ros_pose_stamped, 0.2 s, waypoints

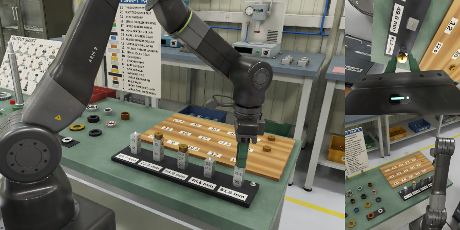R 418 -340 83, -1 0 -100, 93 37 -1, 32. Base. Camera -263 -513 468, 81 45 -37, 50 -87 2
pose: {position: {x: 0.4179, y: -0.3403, z: 0.0826}, orientation: {x: -0.559, y: -0.829, z: 0.002, w: 0.002}}
gripper: {position: 0.0324}
base: {forward: 0.0000, left: 0.0000, turn_left: 0.000}

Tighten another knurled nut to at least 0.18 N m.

pose: {position: {x: 0.4176, y: -0.3400, z: 0.0826}, orientation: {x: -0.554, y: -0.832, z: 0.001, w: 0.002}}
gripper: {position: 0.0004}
